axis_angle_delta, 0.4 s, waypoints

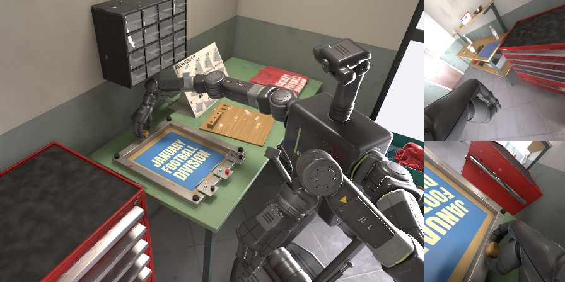R 425 -682 56, 0 0 -100, 88 48 0, 38, tips 15 20 125, 23 73 126, 7 74 125, -10 40 66, -21 39 59. L 505 246 401, 0 0 -100, -100 0 0, 0, tips 13 -49 121, 21 -45 123, 5 -50 125, -12 -51 122, -28 -88 110. Base. Camera 780 520 975, -41 -67 -61, -87 49 5

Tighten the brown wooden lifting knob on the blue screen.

right position: -0.2 -0.1 0.0; rotation: 0.02 0.19 -0.98 0.6; gripper: 3.0; thumb: 0.0 0.6 0.0; index: 0.0 -0.5 0.0; middle: 0.0 -0.4 0.0; ring: 0.0 0.0 0.0; little: -0.1 0.0 0.0
left position: -0.1 0.0 0.1; gripper: 0.1; thumb: 0.8 -3.3 -2.3; index: -0.2 1.8 -1.0; middle: 0.0 1.2 -0.6; ring: 0.0 0.0 0.0; little: 0.0 0.1 0.1
base: 0.0 0.0 0.0
